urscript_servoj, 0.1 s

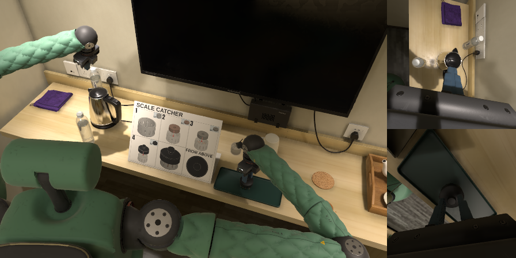R joints 111 101 -118 129 -98 87 166, 467 -573 67, 0 0 -100, 69 -73 0, 28. L joints 111 36 -92 101 82 -103 123, 814 148 399, 36 28 -89, 85 -50 18, 0. Torso joints 550. Base. Camera -382 -350 1205, 71 1 -70, 2 -100 0
servoj([1.9442, 1.7700, -2.0532, 2.2564, -1.7088, 1.5269, 2.8920]) # right
rq_move(191) # right
servoj([1.9436, 0.6281, -1.6034, 1.7651, 1.4288, -1.7902, 2.1539]) # left
rq_move(255) # left
set_torso([0.550])
set_base([0.000, 0.000, 0.0000])

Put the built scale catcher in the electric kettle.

servoj([1.9301, 1.7669, -2.0432, 2.2544, -1.7069, 1.5218, 2.7409]) # right
